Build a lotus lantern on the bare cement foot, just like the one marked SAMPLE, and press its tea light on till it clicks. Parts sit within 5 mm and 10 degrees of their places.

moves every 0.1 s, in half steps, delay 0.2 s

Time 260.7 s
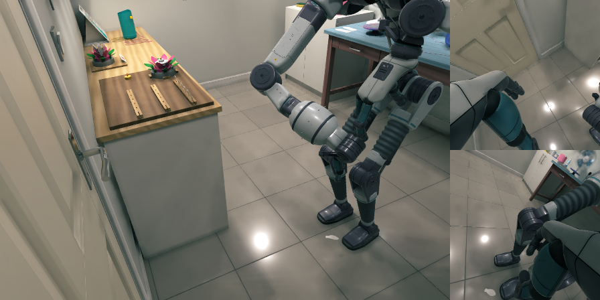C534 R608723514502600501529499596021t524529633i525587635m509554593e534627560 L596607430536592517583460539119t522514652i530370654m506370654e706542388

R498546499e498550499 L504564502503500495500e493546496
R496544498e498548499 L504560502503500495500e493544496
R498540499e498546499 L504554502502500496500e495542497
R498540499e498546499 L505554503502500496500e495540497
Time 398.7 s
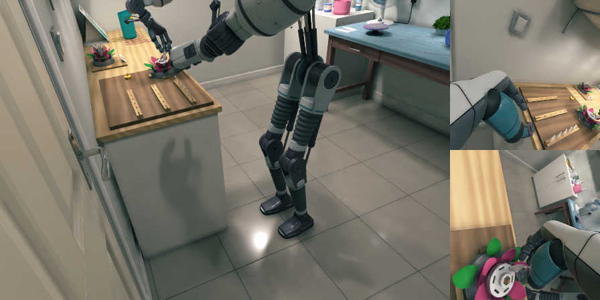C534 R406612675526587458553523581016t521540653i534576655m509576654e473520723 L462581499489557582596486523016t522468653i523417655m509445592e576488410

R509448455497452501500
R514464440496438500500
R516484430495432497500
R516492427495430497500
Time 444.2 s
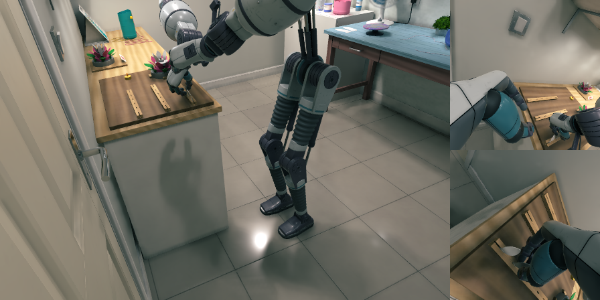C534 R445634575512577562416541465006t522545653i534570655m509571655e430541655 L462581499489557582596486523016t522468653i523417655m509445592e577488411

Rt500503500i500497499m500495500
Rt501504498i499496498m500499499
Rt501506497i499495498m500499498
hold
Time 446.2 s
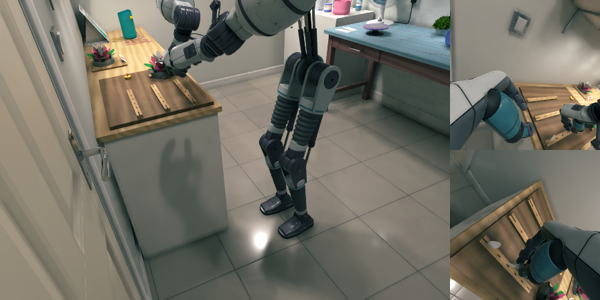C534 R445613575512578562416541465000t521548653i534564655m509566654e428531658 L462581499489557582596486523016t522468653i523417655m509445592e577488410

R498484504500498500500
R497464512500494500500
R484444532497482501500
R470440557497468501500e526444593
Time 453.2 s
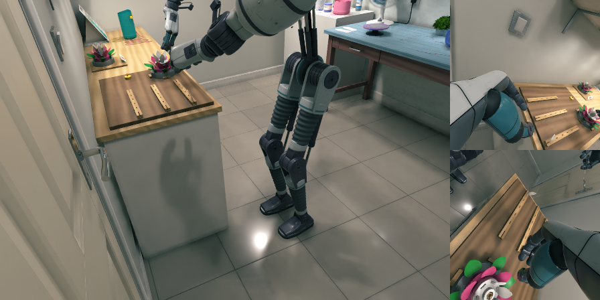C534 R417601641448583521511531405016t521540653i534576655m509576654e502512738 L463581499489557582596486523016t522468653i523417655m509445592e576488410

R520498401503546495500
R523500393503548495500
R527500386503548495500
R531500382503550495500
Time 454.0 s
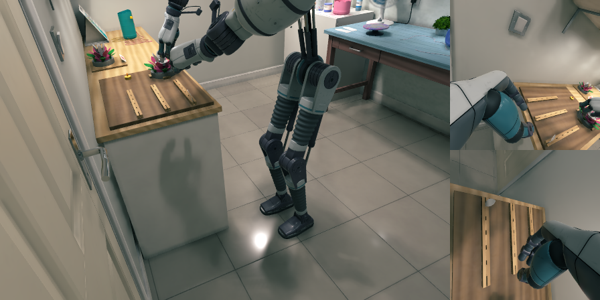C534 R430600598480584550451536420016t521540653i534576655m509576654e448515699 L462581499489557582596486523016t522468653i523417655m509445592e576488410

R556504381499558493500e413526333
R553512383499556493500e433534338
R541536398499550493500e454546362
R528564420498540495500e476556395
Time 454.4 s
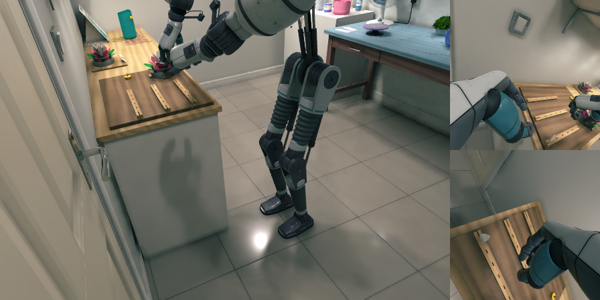C534 R441600574505585553425538446016t521540653i534576655m509576654e429520666 L462581499489557582596486523016t522468653i523417655m509445592e576488411

R518596455499524497500e492564434
R508604479498510499500e503560466
R502590496e506546487
R499560502
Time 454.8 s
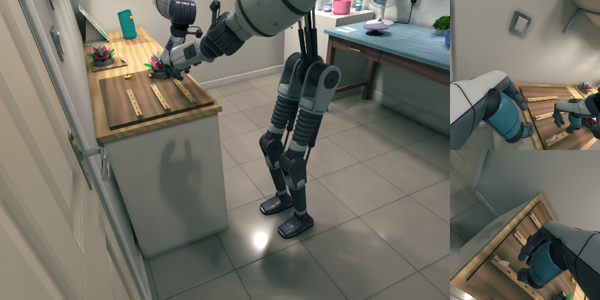C534 R447615559521584550416541466016t521540653i534576655m509576654e426532649 L462581499489557582596486523016t522468653i523417655m509445592e576488411

R499528502
R500510500
hold
hold
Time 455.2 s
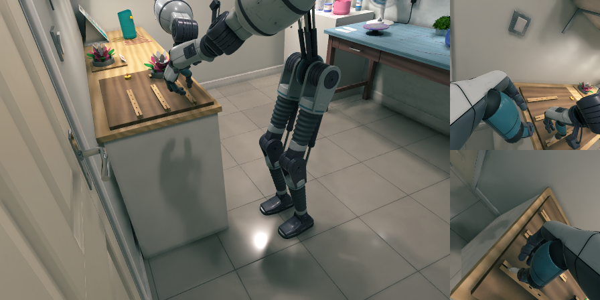C534 R448626559521584549416541466016t521540653i534576655m509576654e427536649 L462581499489557582596486523016t522468653i523417655m509445592e577488411

R503504504
R504510506
R505518512
R506524514
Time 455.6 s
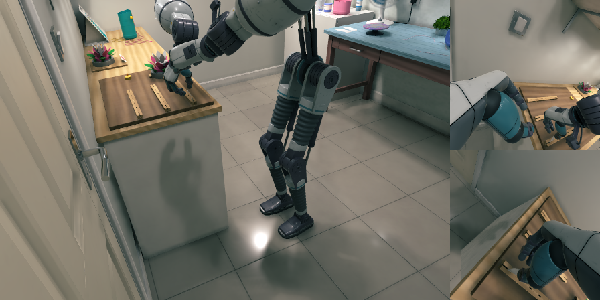C534 R448627559521585549416541465016t521540653i534576655m509576654e427537649 L462581499489557582596486523016t522468653i523417655m509445592e577488411

R508526515
R506524514
R504518511
R502512505
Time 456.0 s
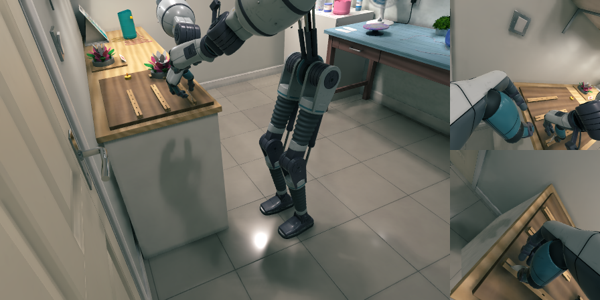C534 R449631562521585549416541465016t521540653i534576655m509576654e428540651 L462581499489557582596486523016t522468653i523417655m509445592e577488411

R501506503
hold
hold
Rt500503500i500497500m500498500
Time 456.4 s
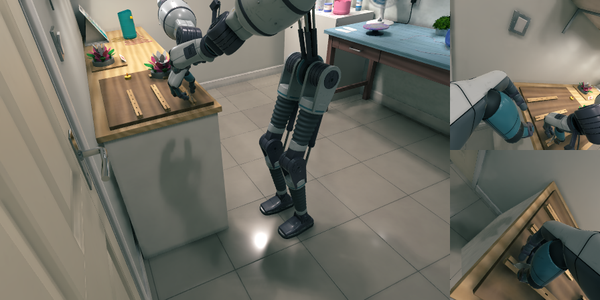C534 R450634563521585549416541465016t521540653i534576655m509576654e429540652 L462581499489557582596486523016t522468653i523417655m509445592e577488411

Rt500506500i500493500m500495500
Rt500506500
Rt500506500i500493499m500495500
Rt500505500i500494499m500495500
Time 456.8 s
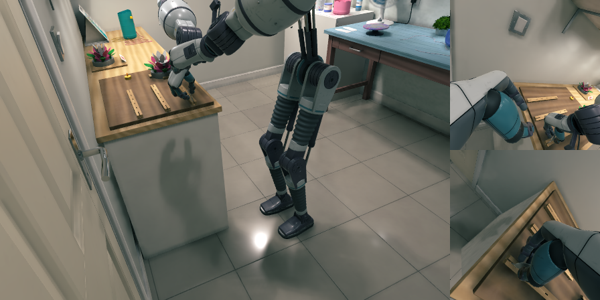C534 R450634563521585549416541465006t521545654i534571655m509572654e429540652 L462581499489557582596486523016t522468653i523417655m509445592e577488411

Rt500505500m500495500
Rt500502499i500499500m500498500
Rt501505498i499498499m500500499
R500500500t501507498i499497499m500499499
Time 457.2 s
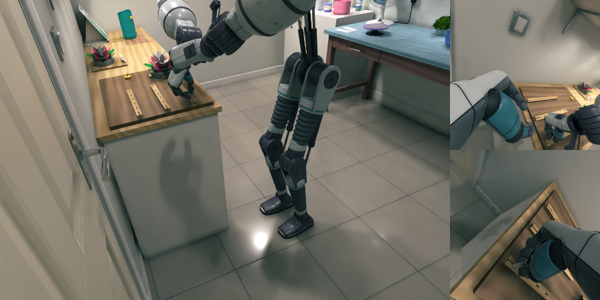C534 R450634563521585549416541465000t521548654i534567655m509567655e429540652 L462581499489557582596486523016t522468653i523417655m509445592e577488411

Rt501507498
Ri499496499
hold
R500496500
R500492500
R498488499
R498482499
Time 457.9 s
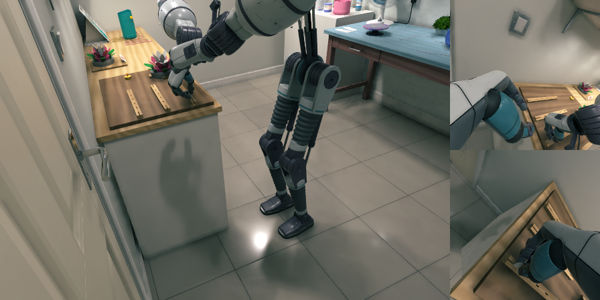C534 R450633563521585549416541465000t521549653i534567655m509567654e429540652 L462581499489557582596486523016t522468653i523417655m509445592e576488411

R500472500e495480502
R500458500e494472504
R500442500e493468505
R501430498m499497499e495466506
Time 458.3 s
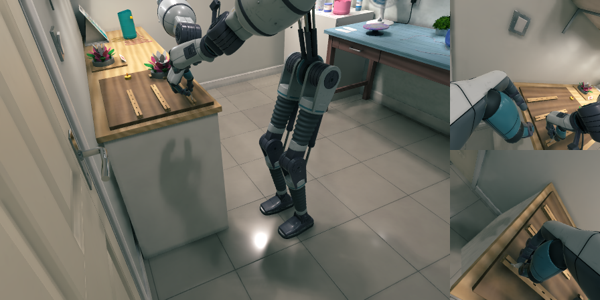C534 R450628563521585549416541465000t521549653i534566655m509568654e428537653 L462581499489557582596486523016t522468653i523417655m509445592e577488411

R500436500e495468506
R500450500
R502476501
hold
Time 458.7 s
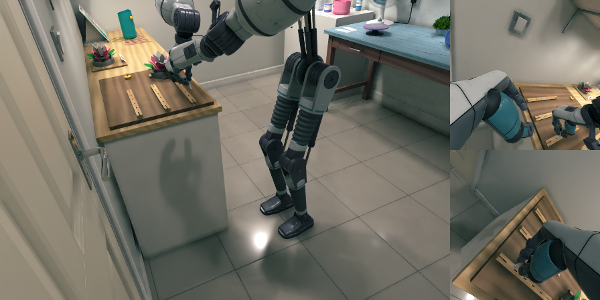C534 R450615563521585549416540465000t521549653i534566655m509567654e427530654 L462581499489557582596486523016t522468653i523417655m509445592e576488411

hold
Rt500504499i500498499m500499499
R499496502
R498482504500496500500
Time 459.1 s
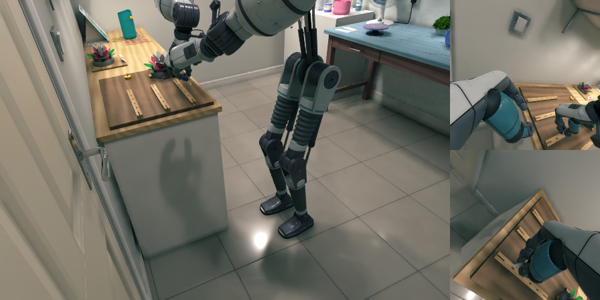C534 R450613563521585549416541465000t521549653i534566655m509567654e427530654 L462581499489557582596486523016t522468653i523417655m509445592e576488411

R497466510500492500500m500498499
R491450527497478501500
R483442548497462501500
R474452567496448500500e533448610
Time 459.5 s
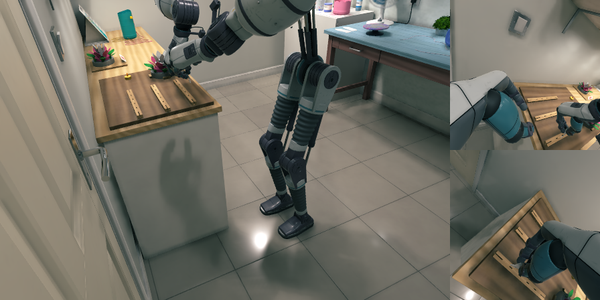C534 R449609565519585550417541462000t521549653i534566655m509568654e428526658 L462581499489557582596486523016t522468653i523417655m509445592e577488411

R468470580496438498500t501505498e551454632
R463488589496434498500t501506498i499497499m500497499e570468648
R462494591495432497500e587474650
R466500592495432497500e600478647
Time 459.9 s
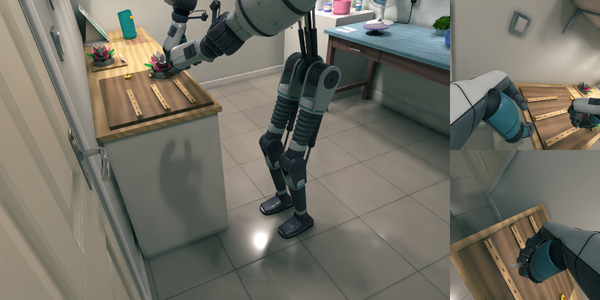C534 R443600579498586551439539432000t521549653i534566655m509568654e437517684 L462581499489557582596486523016t522468653i523417655m509445592e577488411

R469498594495432497500
R474500594497436496500
R477500593497438496500
R478500590497440496500
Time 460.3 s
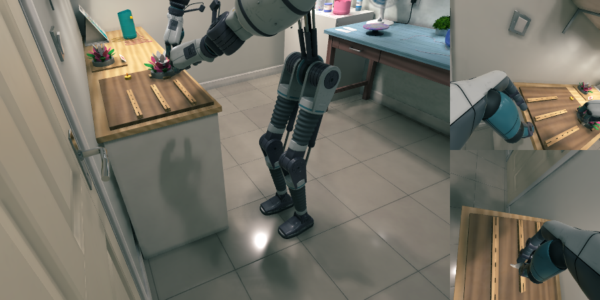C534 R435600597476588542479537410000t521549653i534566655m509567654e459513712 L462581499489557582596486523016t522468653i523417655m509445592e577488410

R480500586498440495500
R481502584498440495500
R477500582498442495500
R475500583500442496500
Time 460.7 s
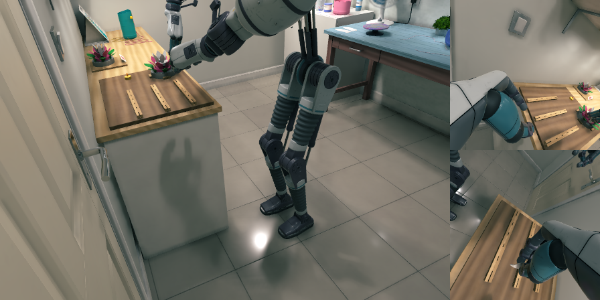C534 R430600615463589526521536409000t521549653i534566655m509567654e480512727 L462581499489557582596486523016t522468653i523417655m509445592e577488410

R472500584503440495500
R471502586504438493500
R468502589504436493500
R466502592504434493500
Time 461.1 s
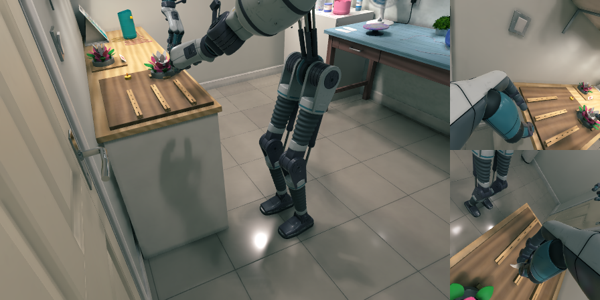C534 R425599632458591508558534426000t521549653i534566655m509567654e491511733 L462581499489557582596486523016t522468653i523417655m509445592e577488410

R465504594505432494500
R466506592504434495500
R468522583506440496500
R472538571506448496500
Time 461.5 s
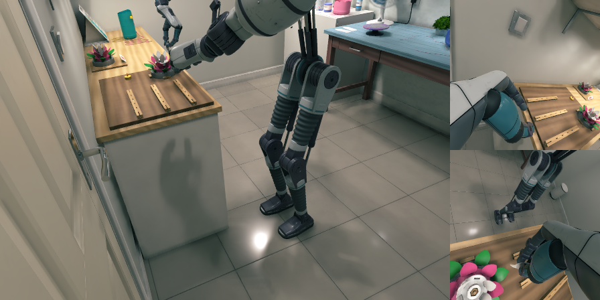C534 R418600650462592489587531462000t521549653i534566655m509567654e492511734 L462581499489557582596486523016t522468653i523417655m509445592e577488410

R480544546506464496500
R488538525505480498500
R496524509
Rt500504499i499498499
